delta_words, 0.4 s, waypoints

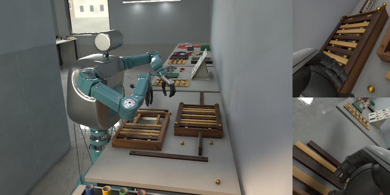R -4 578 1557, 0 100 0, 32 0 95, 25, tips 15 26 125, 24 67 126, 7 66 125. L 132 548 1635, 0 100 0, -79 0 61, 25, tips 15 -26 124, 23 -67 125, 6 -67 125. Base. Camera 686, -1 33 95, 100 4 0

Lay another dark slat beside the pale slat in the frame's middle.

R near 1 tipaway 0 open 1t500499500i500500500m500499500 L near 1 tipaway 0 open 1t500500500i500500500m500500500 B489578550
